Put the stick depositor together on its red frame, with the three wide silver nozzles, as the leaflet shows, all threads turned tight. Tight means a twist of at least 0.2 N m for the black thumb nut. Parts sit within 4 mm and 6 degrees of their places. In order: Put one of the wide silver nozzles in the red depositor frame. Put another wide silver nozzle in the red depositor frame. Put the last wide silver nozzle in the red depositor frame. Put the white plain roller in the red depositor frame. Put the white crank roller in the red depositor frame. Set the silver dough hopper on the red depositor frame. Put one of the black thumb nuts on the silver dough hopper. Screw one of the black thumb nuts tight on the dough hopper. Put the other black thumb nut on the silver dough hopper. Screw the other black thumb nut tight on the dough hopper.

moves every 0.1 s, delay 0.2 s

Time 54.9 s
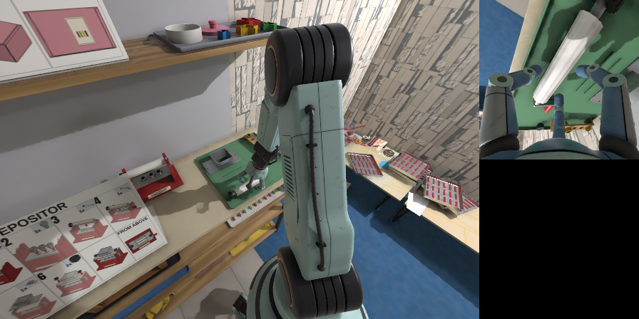C547 R516663373485597520443474578061t500461647i533520647m467519646e525524320

hold
R500500500500500500500
hold
hold
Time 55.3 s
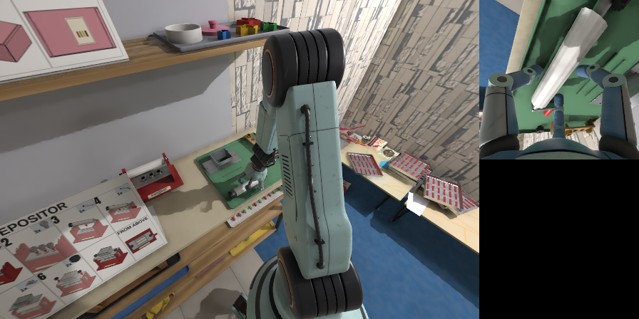C547 R515665374485597521443474578061t500461647i533520647m467519646e525526323

Rt500506500i495497500m505497500
Rt500512500i490494500m510494500
Rt500512500i490494500
Rt500509500i490494500m510494500
Rt500504499i497498499m502498499
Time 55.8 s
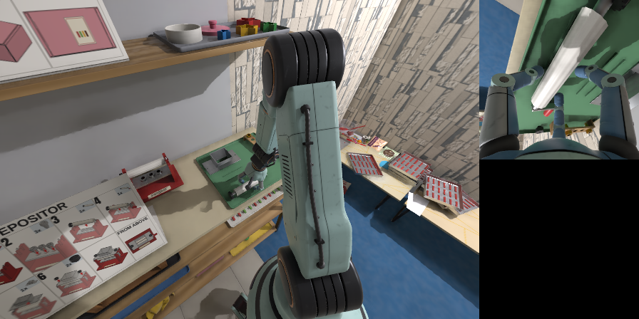C547 R515665374485597521443474578052t500466647i530518647m470517646e525526323

Rt500510496i491493496m509494496
Rt500516493i485489492m515489492
Rt500519492i483487491m517488491
Rt500521492i486487492m514487493
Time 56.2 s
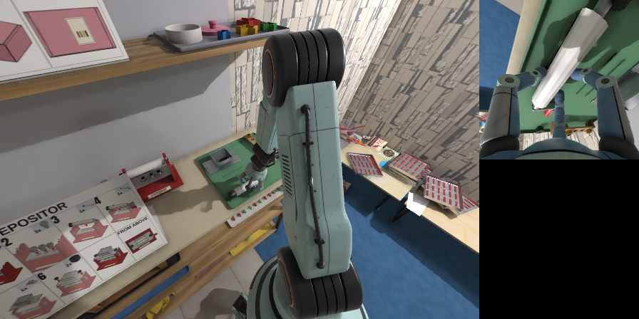C547 R515665374485597521443474578042t500469647i523515647m476515646e525526323

Rt500520493i492487495m508487495
R500497500m506487496
R499488500i495486496m505486496
R496478500
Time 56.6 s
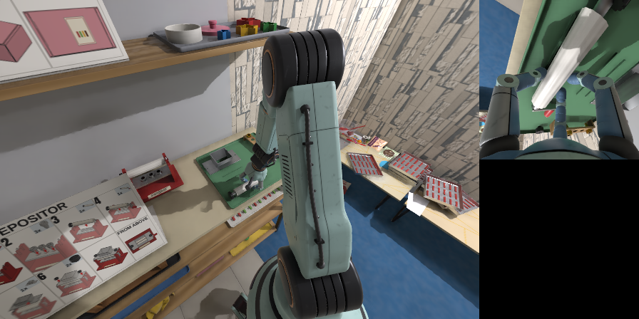C547 R515665374485597521443474578032t500470647i516514644m484514644e525526323

R480472499501500500500i495486495m504486495
R462471498503500501500i488490492m511490493
R448473498504500502500
R442477499504501502500
